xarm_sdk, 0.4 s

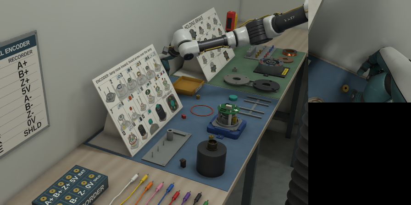R 340 -757 77, 0 0 -100, 36 -93 0, 18, tips 15 24 124, 15 70 125, 6 43 74, -10 40 66, -21 39 59. Base. Camera 1220 630 797, -46 -76 -46, -85 52 0
arm.set_servo_cartesian([339.6, -757.0, 76.8, -179.8, -0.1, 21.1])
arm.set_gripper_position(155)
arm.move_thumb(14.8, 24.1, 124.1)
arm.move_index(14.9, 70.0, 125.3)
arm.move_middle(6.1, 43.3, 74.3)
arm.move_ring(-9.5, 40.2, 65.8)
arm.move_little(-21.4, 39.4, 59.2)
base.move(0.0, 0.0, 0.0)

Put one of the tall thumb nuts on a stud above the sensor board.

arm.set_servo_cartesian([335.0, -757.8, 50.2, -179.9, 0.1, 20.5])
arm.set_gripper_position(158)
arm.move_thumb(15.0, 24.6, 124.1)
arm.move_index(14.7, 69.7, 125.2)
arm.move_middle(6.0, 43.3, 74.4)
arm.move_ring(-9.6, 40.3, 65.3)
arm.move_little(-21.4, 39.6, 59.3)
base.move(-0.1, -0.1, 0.0)
